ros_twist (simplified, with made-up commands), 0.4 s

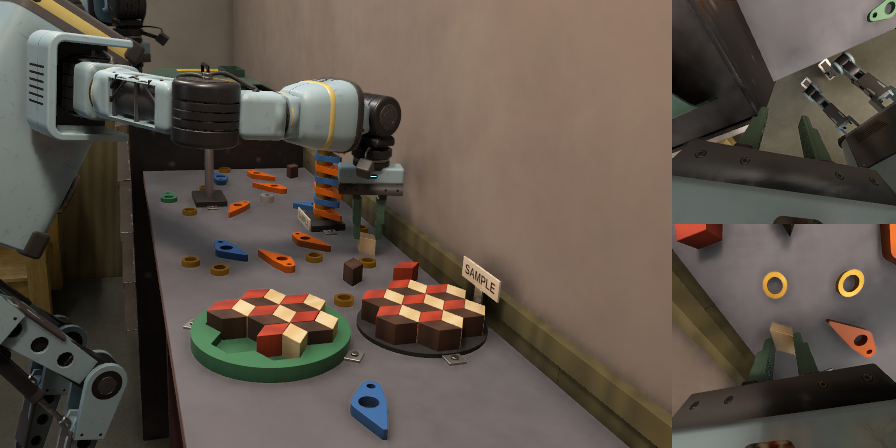R 406 -618 38, 0 -1 -100, -78 63 -1, 26. L 326 140 200, 0 1 -100, -87 -49 -1, 43. Base. Camera -400 -1413 401, 65 70 -30, 75 -66 5

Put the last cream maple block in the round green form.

right_twist: {linear: {x: 0.000, y: 0.000, z: 0.035}, angular: {x: 0.00, y: 0.00, z: 0.00}}
right_gripper: {position: 0.022}
left_twist: {linear: {x: 0.000, y: 0.000, z: 0.000}, angular: {x: 0.00, y: 0.00, z: 0.00}}
left_gripper: {position: 0.043}
cmd_vel: {linear: {x: 0.000, y: 0.000}, angular: {z: 0.000}}
